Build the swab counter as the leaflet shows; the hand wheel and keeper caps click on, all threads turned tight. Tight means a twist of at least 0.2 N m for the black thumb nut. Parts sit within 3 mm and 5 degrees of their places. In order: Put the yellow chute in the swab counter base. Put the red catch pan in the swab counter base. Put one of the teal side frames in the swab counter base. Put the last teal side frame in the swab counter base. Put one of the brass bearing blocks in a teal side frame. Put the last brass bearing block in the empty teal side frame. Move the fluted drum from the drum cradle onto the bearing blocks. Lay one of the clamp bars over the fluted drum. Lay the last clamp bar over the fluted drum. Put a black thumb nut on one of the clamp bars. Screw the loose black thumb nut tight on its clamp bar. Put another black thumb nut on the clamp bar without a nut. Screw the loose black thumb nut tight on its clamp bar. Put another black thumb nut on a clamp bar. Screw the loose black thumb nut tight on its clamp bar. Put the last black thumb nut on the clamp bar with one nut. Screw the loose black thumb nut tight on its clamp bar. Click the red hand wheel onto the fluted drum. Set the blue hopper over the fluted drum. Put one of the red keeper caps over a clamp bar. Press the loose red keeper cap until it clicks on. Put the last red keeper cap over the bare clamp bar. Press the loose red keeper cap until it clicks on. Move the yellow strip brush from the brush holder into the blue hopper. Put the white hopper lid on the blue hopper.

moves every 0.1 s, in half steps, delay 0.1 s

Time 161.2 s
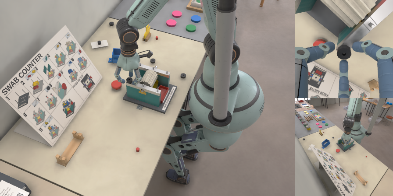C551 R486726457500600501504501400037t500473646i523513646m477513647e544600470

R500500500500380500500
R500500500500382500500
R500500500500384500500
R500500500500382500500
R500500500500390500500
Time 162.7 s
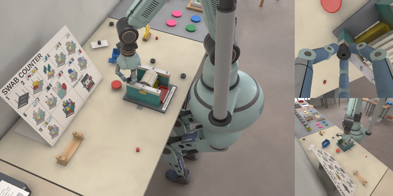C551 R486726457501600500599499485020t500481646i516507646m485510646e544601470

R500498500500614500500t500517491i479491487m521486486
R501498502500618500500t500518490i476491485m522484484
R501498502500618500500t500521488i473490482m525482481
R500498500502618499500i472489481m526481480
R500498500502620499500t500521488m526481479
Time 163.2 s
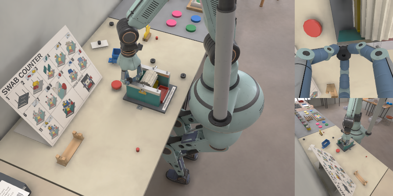C551 R486727457501600500532500405019t500483645i515507645m485510646e544601470

R500498500500618500500
R500498500501618502500m526480479
R501498502502618499500
R499498503500620500500
R499498503500618500500
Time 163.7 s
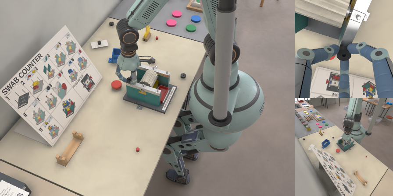C551 R486727456501600500429501430019t500483645i516507645m485510646e544601470

R501498502500620500500
R501498502500618500500i471490481m525479480
R501498502500618500500
R501498502502618499500
R501498504502618499500
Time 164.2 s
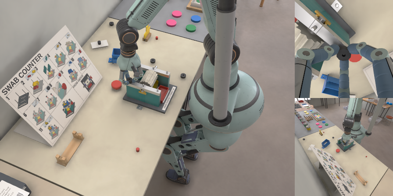C551 R486727456501600501406501535019t500482645i515507645m485510646e544601469

R501498504500616500500
R501498504500618500500
R501498504500620500500
R503498501500616500500
R503498501500618500500i471491482
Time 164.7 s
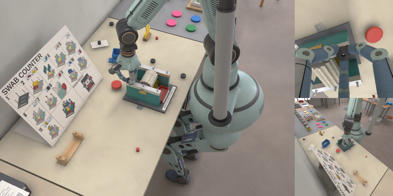C551 R486727456501600500490500600019t500482645i515507645m485509646e543601470

R503498501502618499500
R503498501502620499500
R503498501500618500500
R503498501500610500500
R502498499500570500500
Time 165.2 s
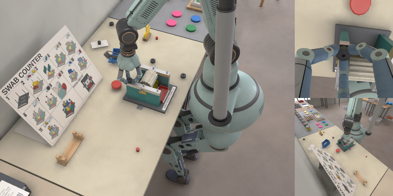C551 R486727457501600500584499554019t500482645i514508645m484508646e544601470

R502498499500524500500
hold
Ri473490482m527480479
Rt500516491i479491487m521485485
R502496499500496500500t500506497i492497496m508494496
R502496499500486500500t500499500i501501500m499500500
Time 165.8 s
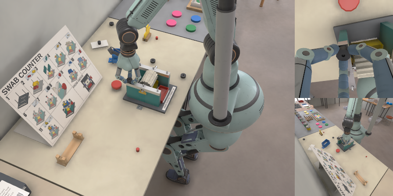C551 R486727457501600500589499546020t500481645i514508645m483509646e544601470

R502496499500448500500t500497500i503502500m498501500
R502498499500408500500t500496500i504503500m496503500
R502500499500390500500t500495500i506504501m495504500
R500500500500382500500i506503501m496504500
R498500501500384500500i504502501
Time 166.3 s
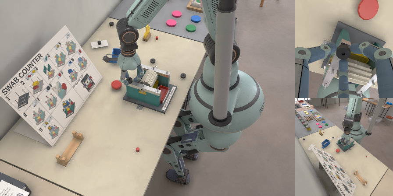C551 R486726457501600500529499596034t500475646i521512646m478512646e544601470

R500500500500380500500t500499501
R500500500500382500500
R500500500499382498500
R499500498499380498500
R499500498498382501500
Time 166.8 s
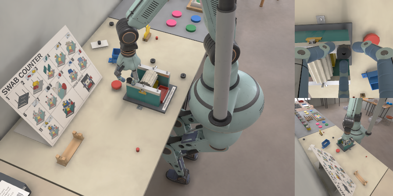C551 R486726457502600501426501568036t500474647i522513646m477513646e544601469

R500500500498382501500
R501500502499382498500
R500500500499382498500
R500500500500382500500
R500500500500380500500
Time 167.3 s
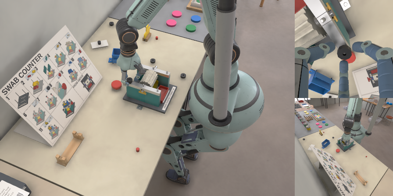C551 R486726457501600501407501463036t500474647i522513646m477513646e544601470

R500500500500380500500
R500500500500384500500
R500500500500382500500
R500500500499384498500
R500500500499382498500
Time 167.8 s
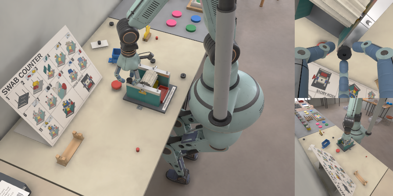C551 R486726457501600501492501400037t500474647i522513646m477513646e544601470

R500500500500382500500
R500500500500382500500
R500500500500382500500
R500500500498380501500
R500500500497382499500
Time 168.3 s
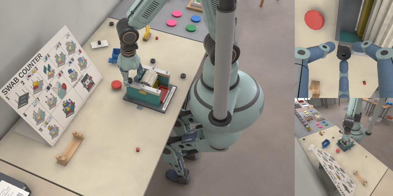C551 R486726457501600500587499451037t500474647i522513646m477513646e544601470

R500500500500392500500
R500500500500432500500
R500500500500476500500
hold
hold
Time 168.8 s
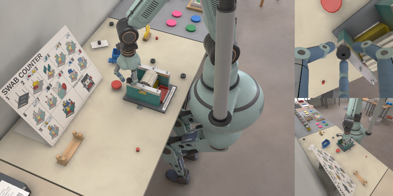C551 R486726457501600500600499501036t500474647i522513646m477513646e544601470

Rt500506500i495497500m505497500
Rt500512500i490494500m510494500
Rt500512500i490494500m510494500
Rt500506500i496497500m504498500
Rt500506497i494497497m506496497
Rt500516492i482490489m519489489
R502502499503508501500t500524485i472484479m529483479
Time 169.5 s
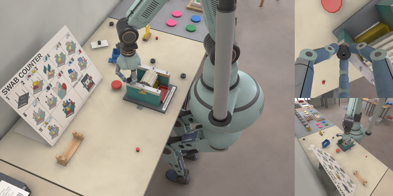C551 R486726457501600500600499500022t500482648i516509647m483510647e544601470

R502500499503546501500t500526484i470482477m531482477
R500498500500586500500
R501498502498606501500
R500498500500610500500
R500498500500612500500m529481478
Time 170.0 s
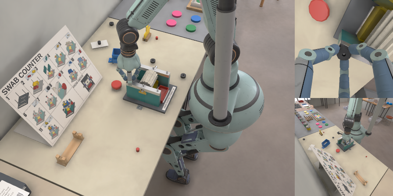C551 R486727457500600500580500441019t500483646i514509646m484510646e544601470

R500498500501612502500
R500498500501612502500
R500498500500610500500
R500498500500612500500
R500498500500608500500
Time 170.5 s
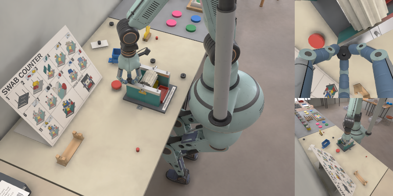C551 R486727457501600501488501401019t500483646i515509646m484510646e544601469

R500498500501612502500
R500498500501608502500
R500498500500590500500
R501498502500572500500
R501498502500564500500t500523487i473483480m527483481
